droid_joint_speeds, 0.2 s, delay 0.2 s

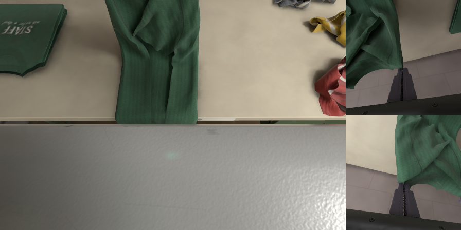R joints 98 20 -77 93 -122 83 62, 619 -22 1132, 71 13 -69, -18 98 0, 3. L joints 110 45 -92 103 71 -69 -128, 620 176 1131, 71 -12 -70, 17 99 0, 2. Torso joints 355. Base. Head 0 66. Camera 127 0 1301, 41 0 -91, 0 -100 0

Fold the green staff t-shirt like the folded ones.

[0.02, 0.02, 0.01, 0.08, 0.00, 0.04, 0.05, 0.96, 0.03, 0.03, 0.01, 0.08, -0.01, -0.03, 0.04, 0.97, 0.000, 0.013, 0.000, 0.00, 0.00, 0.00]
